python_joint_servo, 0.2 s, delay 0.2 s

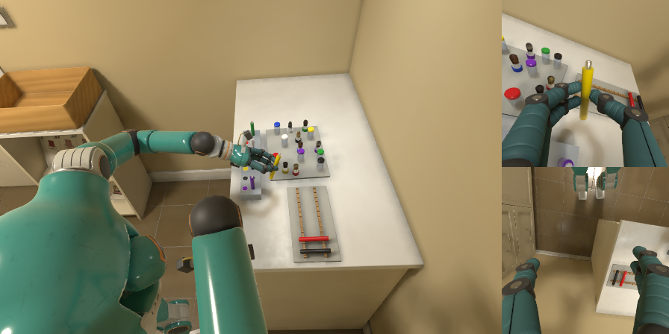R joints 117 58 -71 122 115 -91 1, 336 -79 1079, 0 0 -100, 0 100 0, 126, tips 0 -75 146, 12 74 147, -12 74 147. L joints 11 59 0 128 35 -50 138, 514 318 946, 86 -20 -47, -7 -96 27, 9, tips 0 13 145, 12 -12 146, -12 -13 146. Torso joints 461. Base. Camera 367 -309 1670, 8 66 -75, 98 -20 -7
right.servo_j([2.044, 1.009, -1.240, 2.123, 2.002, -1.583, 0.011])
right.gripper.move(0.126)
right.move_thumb(0.000, -0.075, 0.146)
right.move_index(0.012, 0.074, 0.147)
right.move_middle(-0.012, 0.074, 0.147)
left.servo_j([0.196, 1.022, 0.001, 2.237, 0.604, -0.870, 2.407])
left.gripper.move(0.009)
left.move_thumb(0.000, 0.013, 0.145)
left.move_index(0.012, -0.012, 0.146)
left.move_middle(-0.012, -0.013, 0.146)
torso.move(0.461)
base.move(0.000, 0.000, 0.000)

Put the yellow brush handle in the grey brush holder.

right.servo_j([2.044, 1.008, -1.241, 2.122, 2.001, -1.584, 0.011])
left.servo_j([-0.189, 0.878, 0.202, 2.223, 0.299, -0.409, 2.274])
left.gripper.move(0.000)
left.move_thumb(0.000, 0.003, 0.140)
left.move_index(0.012, -0.003, 0.143)
left.move_middle(-0.012, -0.005, 0.143)
